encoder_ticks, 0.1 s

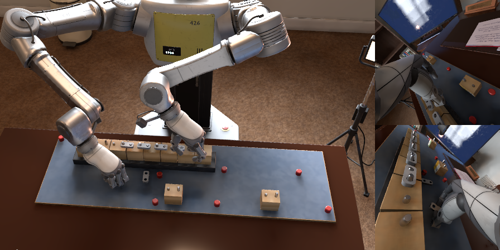R joints 97 66 -107 111 102 -23 -4, 653 -176 12, 3 4 -100, 50 86 5, 6, tips 17 34 122, 19 65 123, 7 47 80, -11 44 71. L joints 115 33 -99 99 97 -99 150, 639 50 136, 0 0 -100, -38 -93 0, 17, tips 16 -27 122, 18 -74 124, 7 -47 80, -11 -43 71. Torso joints 503. Base. Camera 1442 102 1116, -69 -5 -72, -7 100 1
3147,2800,831,3305,3208,1792,2000,6,17,34,122,19,65,123,7,47,80,-11,44,71,3353,2419,917,3176,3153,919,3755,17,16,-27,122,18,-74,124,7,-47,80,-11,-43,71,503,0,0,2048

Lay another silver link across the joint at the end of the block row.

3151,2806,837,3309,3214,1782,1999,0,17,40,120,20,58,121,7,47,76,-11,44,68,3354,2420,918,3177,3153,919,3755,17,16,-27,122,18,-74,124,7,-47,80,-11,-43,71,503,0,0,2048
